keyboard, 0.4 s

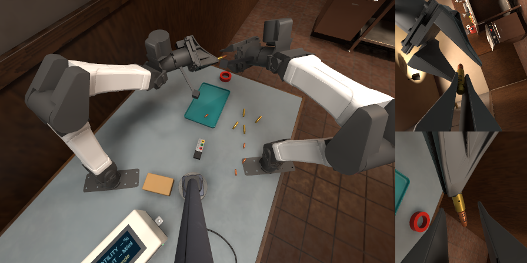R 93 394 514, -50 46 73, -21 -89 41, 40. L 61 392 488, 90 0 44, -26 82 51, 9. Camera 626, 0 88 47, 100 0 0

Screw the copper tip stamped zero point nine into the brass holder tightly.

R> f2 s2 i7 j4 x10 L> a2 f4 w1 k41 l21 x9
